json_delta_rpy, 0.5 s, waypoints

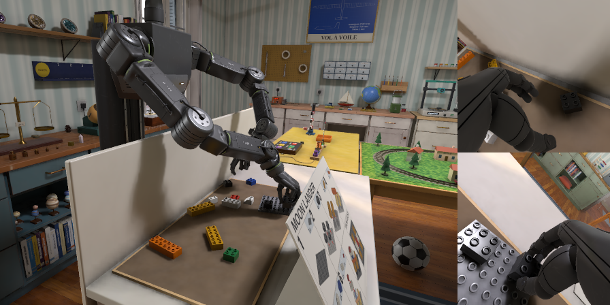R 555 35 47, 0 0 -100, 100 6 0, 26, tips 12 18 104, 18 56 105, 4 56 105, -9 36 47, -18 35 43. L 336 166 93, -16 20 -97, 56 83 8, 56, tips 12 -5 104, 20 -73 105, 5 -73 105, -8 -34 55, -18 -32 49. Base. Camera 643 -920 481, -30 91 -27, 95 32 3

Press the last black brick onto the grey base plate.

{"right": {"position": {"x": -0.3, "y": -0.1, "z": -0.2}, "grip": 0.13, "thumb": {"thumb_x": 3.4, "thumb_y": 29.4, "thumb_z": -10.1}, "index": {"index_x": -1.1, "index_y": -16.0, "index_z": -5.8}, "middle": {"middle_x": 0.0, "middle_y": -13.7, "middle_z": -5.8}, "ring": {"ring_x": -0.2, "ring_y": 0.2, "ring_z": -0.4}, "little": {"little_x": 0.6, "little_y": -0.8, "little_z": 0.6}}, "left": {"position": {"x": -51.8, "y": 11.0, "z": -19.5}, "rotation": {"roll": -2.2, "pitch": 5.1, "yaw": -17.5}, "grip": 0.70, "thumb": {"thumb_x": 0.0, "thumb_y": -0.1, "thumb_z": 0.0}, "index": {"index_x": 0.0, "index_y": -0.2, "index_z": 0.0}, "middle": {"middle_x": 0.0, "middle_y": -0.2, "middle_z": 0.0}, "ring": {"ring_x": -0.1, "ring_y": 0.0, "ring_z": -0.8}, "little": {"little_x": 0.3, "little_y": 0.0, "little_z": 0.1}}, "base": {"forward": 0.3, "left": 0.0, "turn_left": 0.0}}
